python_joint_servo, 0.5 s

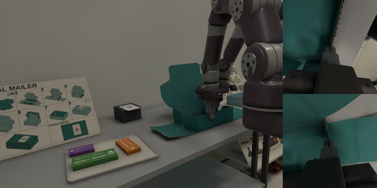R joints -11 19 42 92 -12 14 25, 469 -123 865, 24 -1 -97, -4 -100 0, 3. L joints -26 24 30 104 1 23 -66, 371 34 861, -2 0 -100, -100 2 2, 2. Torso joints 689. Base. Camera -199 715 1153, 85 -49 -20, -51 -86 -7
right.servo_j([-0.187, 0.328, 0.738, 1.605, -0.215, 0.239, 0.431])
right.gripper.move(0.003)
left.servo_j([-0.458, 0.424, 0.517, 1.808, 0.016, 0.405, -1.144])
left.gripper.move(0.002)
torso.move(0.689)
base.move(0.000, 0.000, 0.000)

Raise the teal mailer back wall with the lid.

right.servo_j([-0.188, 0.337, 0.733, 1.612, -0.186, 0.248, 0.398])
right.gripper.move(0.004)
left.servo_j([-0.467, 0.407, 0.520, 1.822, 0.008, 0.388, -1.119])
left.gripper.move(0.042)
